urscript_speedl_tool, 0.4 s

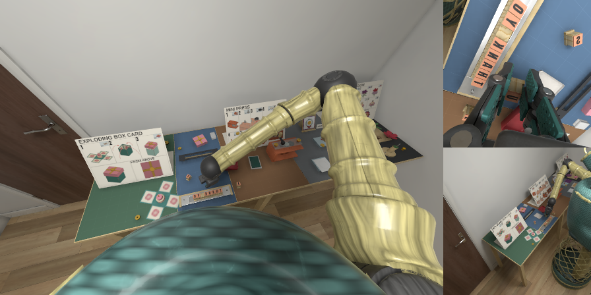R -67 709 340, -13 97 21, -47 -24 85, 21. Base. Camera 820, 0 78 62, 100 0 0

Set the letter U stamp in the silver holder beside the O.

speedl(in_tool([0.250, 0.008, 0.033, 0.75, -0.35, 0.38]), a=5)
rq_move(217)
set_base([0.000, 0.000, 0.000])
